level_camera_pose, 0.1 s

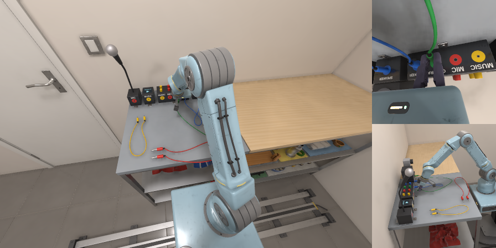R -54 486 634, -7 89 45, -99 0 -16, 11. Camera 535, 0 75 66, 100 0 0
R487622409493589545401500484011

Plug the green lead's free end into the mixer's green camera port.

R487621409492589545401500483000
